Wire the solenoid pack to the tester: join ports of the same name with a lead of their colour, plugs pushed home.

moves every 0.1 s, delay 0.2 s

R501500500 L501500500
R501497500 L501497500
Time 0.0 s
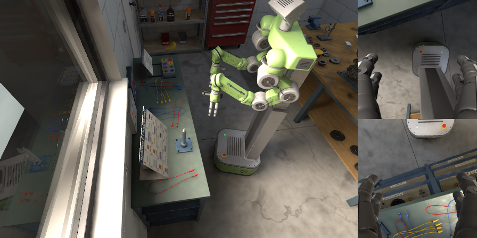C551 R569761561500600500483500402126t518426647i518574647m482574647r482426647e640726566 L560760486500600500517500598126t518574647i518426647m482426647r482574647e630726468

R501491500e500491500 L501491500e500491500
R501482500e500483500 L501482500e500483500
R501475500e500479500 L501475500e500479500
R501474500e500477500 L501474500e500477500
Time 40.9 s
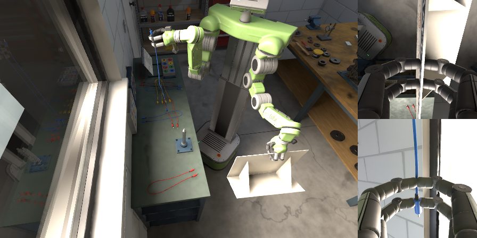C551 R462636501410525536463500407000t518494630i518505630m482510628r482489628e528692503 L634752386500600499510499401000t518513629i518498629m482498629r482513630e626716459

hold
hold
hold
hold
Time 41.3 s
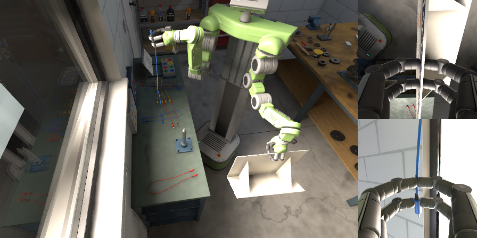C551 R462636501410525536463500407000t518494630i518505630m482510628r482489628e528692503 L634752386500600499510499401000t518513629i518498629m482498629r482513630e626716459

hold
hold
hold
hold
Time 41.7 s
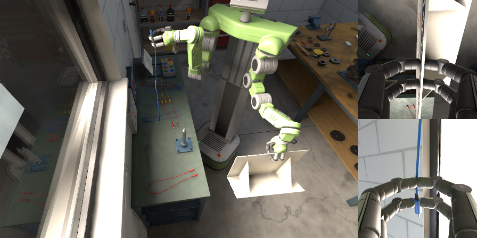C551 R462636501410525536463500407000t518494630i518505630m482510628r482489628e528692503 L634752386500600499510499401000t518513629i518498629m482498629r482513630e626716459

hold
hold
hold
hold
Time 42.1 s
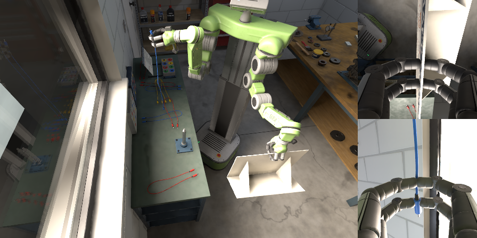C551 R462636501410525536463500407000t518494630i518505630m482510628r482489628e528692503 L634752386500600499510499401000t518513629i518498629m482498629r482513630e626716459

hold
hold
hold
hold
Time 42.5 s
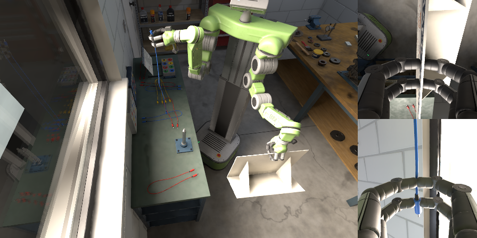C551 R462636501410525536463500407000t518494630i518505630m482510628r482489628e528692503 L634752386500600499510499401000t518513629i518498629m482498629r482513630e626716459

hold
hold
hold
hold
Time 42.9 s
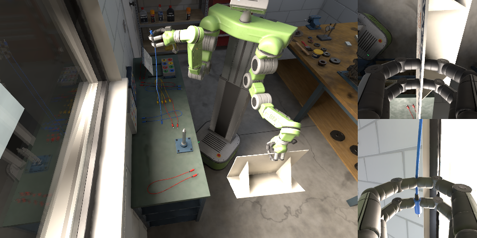C551 R462636501410525536463500407000t518494630i518505630m482510628r482489628e528692503 L634752386500600499510499401000t518513629i518498629m482498629r482513630e626716459

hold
R500500501
R501500498500499499500
R501500495499499498500
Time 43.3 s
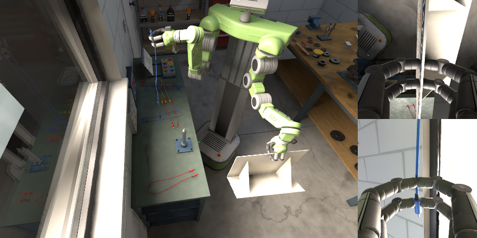C551 R462636501410525536463500407000t518494630i518505630m482510628r482489628e528692503 L634752386500600499510499401000t518513629i518498629m482498629r482513630e626716459

R502500491499498498500
R502501487499497498500
R503502484499497497500
R504502481498496496500
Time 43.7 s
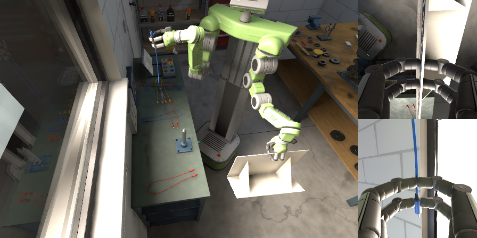C551 R463637496410528534465500406000t518494630i518505630m482510628r482489628e529691501 L634752386500600499510499401000t518513629i518498629m482498629r482513630e626716459

R504502478498496496500
R504503477498495496500
R504503476499495496500
R504503475499495496500
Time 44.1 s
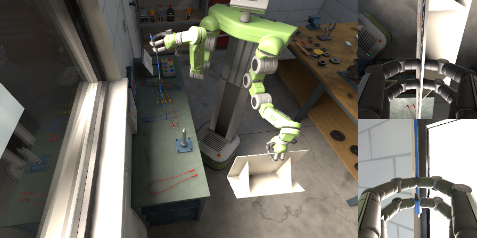C551 R465638485410534527471500404000t518494630i518505630m482510628r482489628e530687498 L634752386500600499510499401000t518513629i518498629m482498629r482513630e626716459

R504502475498495495500
R504503475498495495500
R505502476499495496500
R505503476499495496500
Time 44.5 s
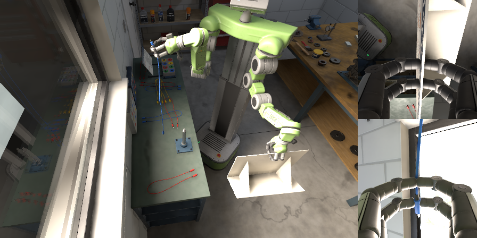C551 R467639475411540522476500403000t518494630i518505630m482510628r482489628e531683495 L634752386500600499510499401000t518513629i518498629m482498629r482513630e626716459

R504502476499495495500
R503504477499495495500
R503505479499496496500
R503507482499496497500
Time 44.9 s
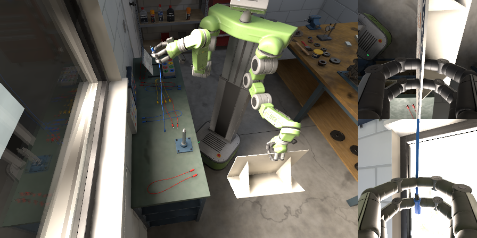C551 R469641464413546516483501402000t518494630i518505630m482510628r482489628e532679492 L634752386500600499510499401000t518513629i518498629m482498629r482513630e626716459

R503508486499497497500
R502511490499497498500
R502512494499498499500
R501515497499499499500
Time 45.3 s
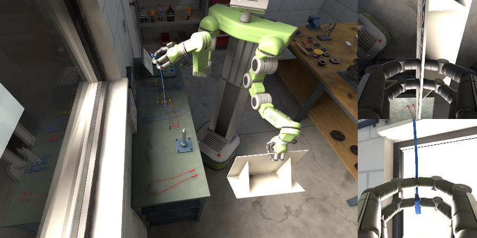C551 R470645456414549512487500401000t518494630i518505630m482510628r482489628e533679490 L634752386500600499510499401000t518513629i518498629m482498629r482513630e626716459

R500517500
R499519503
R499521505
R498524508
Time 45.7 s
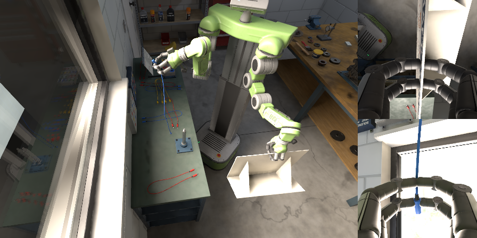C551 R470652455414550510488500401000t518494630i518505630m482510628r482489628e533684491 L634752386500600499510499401000t518513629i518498629m482498629r482513630e626716459

R497527511
R496531514
R494534518
R493537523500500499500
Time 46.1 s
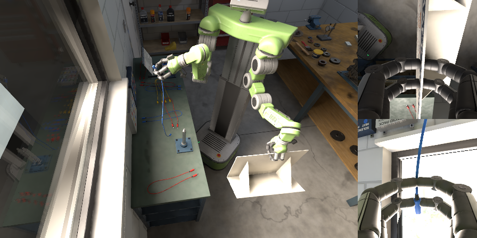C551 R469663458414550510488500401000t518494630i518505630m482510628r482489628e533695495 L634752386500600499510499401000t518513629i518498629m482498629r482513630e626716459

R491540527500500497500e498533526
R490543532500500496500e497530532
R488544535500501495500e496531532 Le500500499
R488544538499501493500
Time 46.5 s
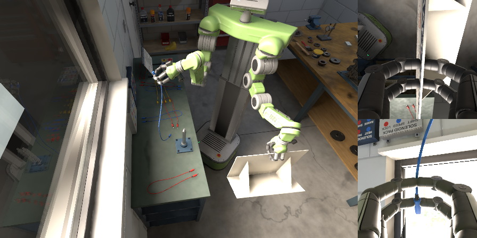C551 R466680468415552510489500401000t518494630i518505630m482510628r482489628e532709506 L634752386500600499510499401000t518513629i518498629m482498629r482513630e626716459

R487545540499501491500
R486545542499500489500
R485546543499499486500
R485547543499498483500
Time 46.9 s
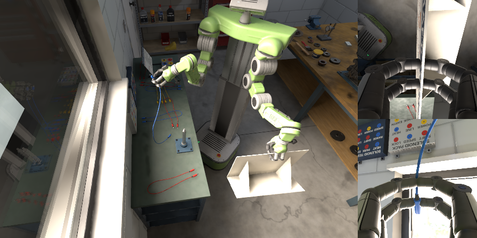C551 R460701486423564509489500401000t518494630i518505630m482510628r482489628e530721520 L634752386500600499510499401000t518513629i518498629m482498629r482513630e626716459

R485548542498496481500e499508537
R485549541498495479500
R485550540499494476500
R485552539500493474500
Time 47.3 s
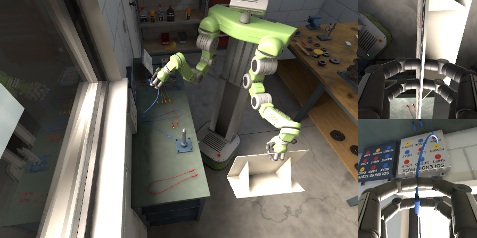C551 R455719501440580504494500400000t518494630i518505630m482510628r482489628e529726535 L634752386500600499510499401000t518513629i518498629m482498629r482513630e626715459

R485552537500492473500
R485553536500492474500
R484553535501492477500 Lt500490494i500517484r500482489
R483553535501493481500
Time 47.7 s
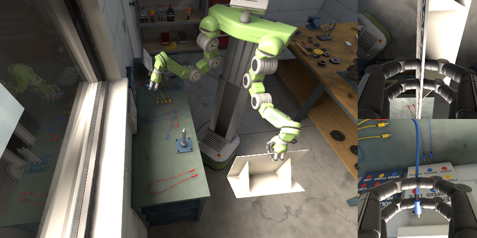C551 R449741515474596499505500400000t518494630i518505630m482510628r482489628e524725542 L634752386500600499510499401000t518513629i518498629m482498629r482513630e626716459

R481551534502495486500
R480551534502497491500
R479551533501498495500
R479550532
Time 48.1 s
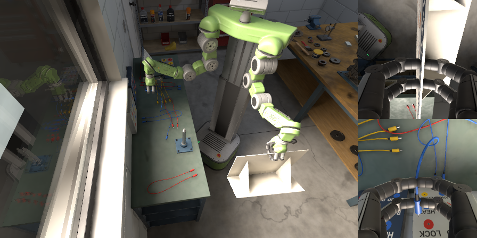C551 R442763529496600499513500401000t518494630i518505630m482510628r482489628e515729545 L633752386500600499510499401000t518513629i518498628m482498629r482513630e626716459

R478548530
R479546526501500503500
R480543523
R483537519
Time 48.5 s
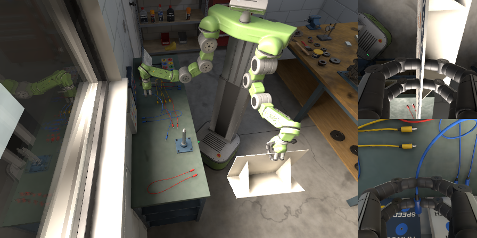C551 R434784541499600499514499401000t518494630i518505630m482510628r482489628e510737549 L633752386500600499510499401000t518513629i518498628m482498629r482513630e626716459

R485531515500500503500
R489524510
R491517506
R494510502501500502500
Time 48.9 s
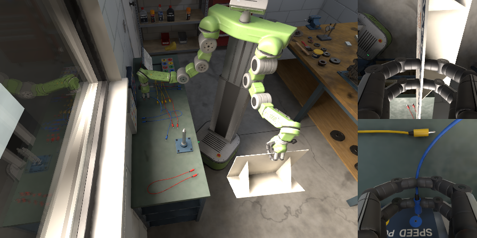C551 R428798548498600499514499401000t518494630i518505630m482510628r482489628e506739551 L633752386500600499510499401000t518513629i518498628m482498629r482513630e626716459

R497506501
R499502500
hold
hold
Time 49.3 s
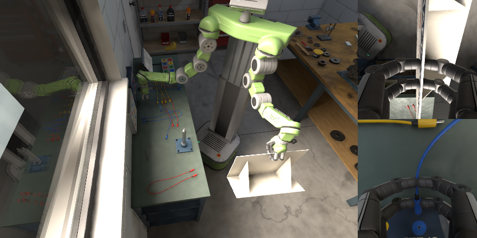C551 R426801548496600499514500401000t518494630i518505630m482510628r482489628e505739551 L633752386500600499510499401000t518513629i518498628m482498629r482513630e626716459

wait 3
R501499500
R502499499
hold
hold
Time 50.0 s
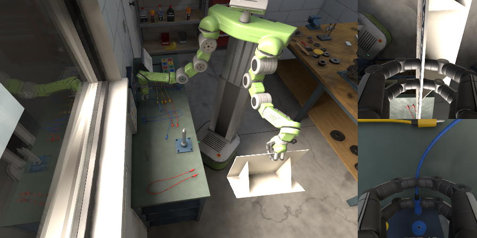C551 R426801548496600500514500401000t518494630i518505630m482510628r482489628e506739551 L633752386500600499510499401000t518513629i518498628m482498629r482513630e626716459

R500499501
R499499501
R495499500500501500500
R491499499500502500500
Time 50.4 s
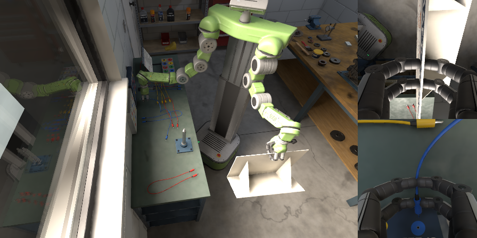C551 R426801548496600500514500401000t518494630i518505630m482510628r482489628e506739550 L633752386500600499510499401000t518513629i518498628m482498629r482513630e626716459

R488499499499503500500
R488499499499503501500
R490500500
R493499499
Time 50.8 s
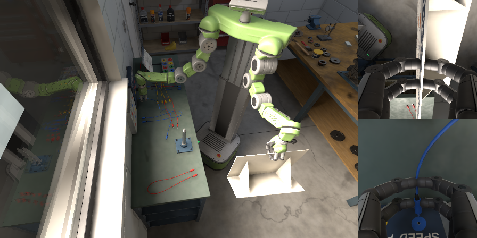C551 R422801547496600499510500401000t518494630i518505630m482510628r482489628e501737550 L633752386500600499510499401000t518513629i518498628m482498629r482513630e626716459

R494498500
R495499500
R495498500
R495498500
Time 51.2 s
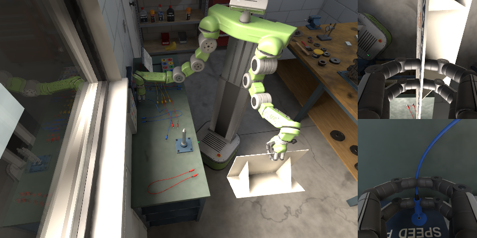C551 R418801547495600499510500401000t518494630i518505630m482510628r482489628e498736550 L633752386500600499510499401000t518513629i518498628m482498629r482513630e626716459

R494497500
R494498500m500470476
R493498499
R493498499
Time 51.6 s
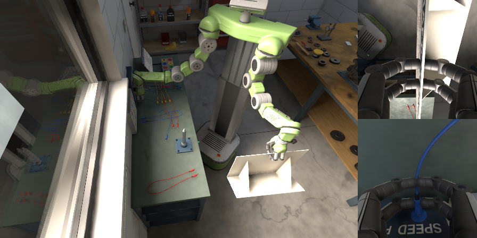C551 R417801546496600499510499401000t518494630i518505630m482510629r482489628e496734550 L633752386500600499510499401000t518513629i518498628m482498629r482513630e626716459

R492497500
R491497500
R489497500
R490498500
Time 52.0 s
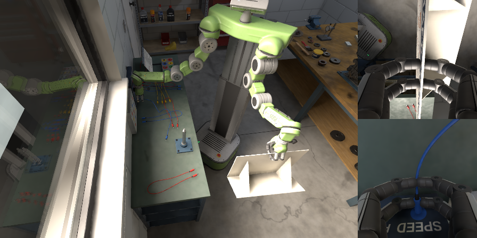C551 R415800546496600499510499400000t518494630i518505630m482510629r482489629e494733550 L634752386500600499510499401000t518513629i518498628m482498629r482513630e626716459

R491497500
hold
hold
R492497500
